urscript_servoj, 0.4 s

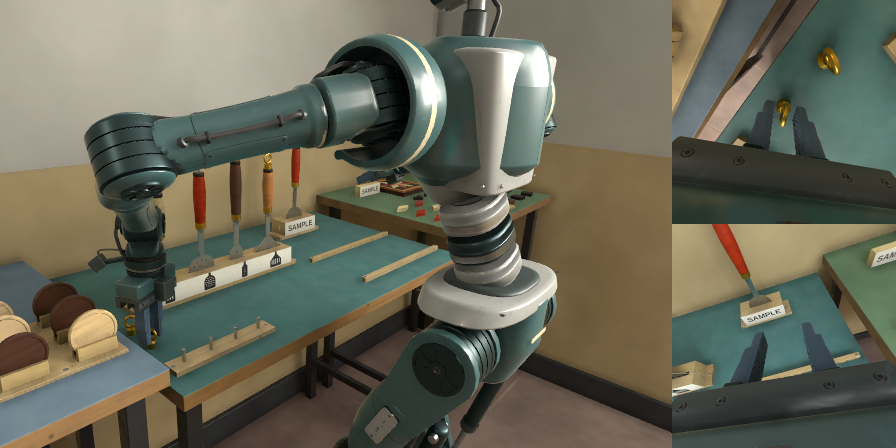R joints 32 79 -61 129 0 -54 87, 474 -331 207, 87 -7 -50, -9 -100 0, 42. L joints 65 67 -99 95 75 -59 -121, 399 385 29, 1 0 -100, 44 -90 0, 24. Torso joints 422. Base. Camera -373 782 502, 62 -72 -30, -75 -66 4
servoj([0.5625, 1.3705, -1.0654, 2.2574, 0.0020, -0.9370, 1.5192]) # right
rq_move(157) # right
servoj([1.1283, 1.1727, -1.7269, 1.6649, 1.3110, -1.0301, -2.1038]) # left
rq_move(200) # left
set_torso([0.422])
set_base([0.000, 0.000, 0.0000])

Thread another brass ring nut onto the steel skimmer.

servoj([1.1278, 1.1722, -1.7272, 1.6649, 1.3091, -1.0288, -2.1029]) # left
rq_move(255) # left
set_base([0.000, 0.000, 0.0001])
